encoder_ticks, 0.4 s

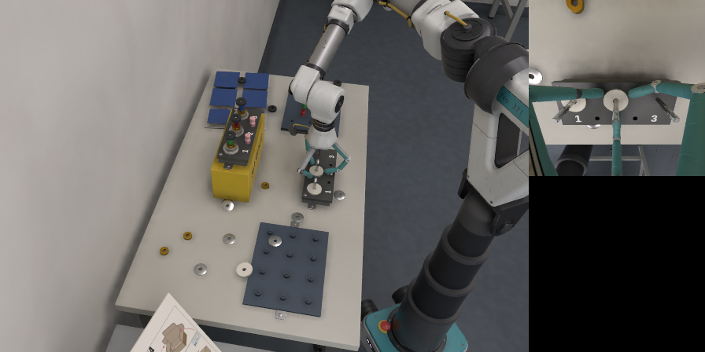R joints 68 93 -105 124 -112 59 8, 245 -384 11, 0 0 -100, -87 -50 0, 45, tips 0 -31 168, 25 14 168, -24 14 168. Torso joints 478. Base. Camera 743 461 1063, -25 -63 -74, -94 35 2
2816,3108,859,3463,769,2724,2134,45,0,-31,168,25,14,168,-24,14,168,478,0,0,2048

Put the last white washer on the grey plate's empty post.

2845,3115,904,3489,813,2792,2127,44,0,-29,168,25,14,168,-25,14,168,478,0,0,2048
